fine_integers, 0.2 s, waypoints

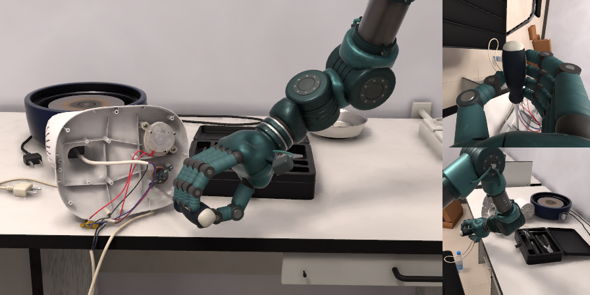R 382 429 86, -41 72 -56, -11 57 82, 24, tips 0 -24 145, 35 18 146, 12 19 146, -12 18 146, -35 16 147. Camera -571 403 510, 94 -1 -33, 0 -100 2
38192,42946,8592,4155,-24808,-12582,2395,0,-2361,14464,3455,1838,14618,1152,1928,14561,-1152,1779,14630,-3454,1572,14690

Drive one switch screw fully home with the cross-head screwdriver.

38097,43324,9005,5138,-27516,-7275,921,0,399,13328,3454,632,14236,1152,453,13982,-1152,679,14229,-3454,653,14332
